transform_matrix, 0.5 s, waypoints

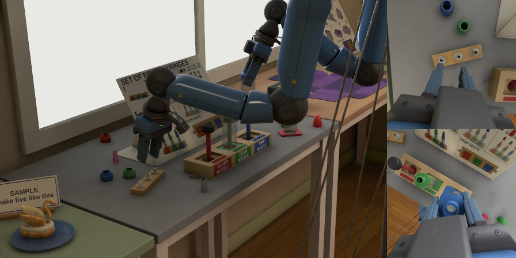R 418 -34 1085, 31 26 -91, 64 -76 0, 45. L 464 380 963, 30 -4 -95, -10 -99 1, 34. Base. Camera -575 1489 1554, 59 -74 -33, -79 -61 -3
right matrix: 0.699 0.644 0.310 0.418 0.590 -0.765 0.258 -0.034 0.404 0.002 -0.915 1.085; gripper: 0.045
left matrix: 0.947 -0.102 0.303 0.464 -0.093 -0.995 -0.044 0.380 0.306 0.014 -0.952 0.963; gripper: 0.034
base: 0.000 0.000 0.000

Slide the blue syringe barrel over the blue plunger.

right matrix: 0.700 0.644 0.309 0.418 0.590 -0.765 0.258 -0.035 0.402 0.002 -0.916 1.030; gripper: 0.035
left matrix: 0.948 -0.102 0.303 0.465 -0.093 -0.995 -0.044 0.380 0.306 0.014 -0.952 0.963
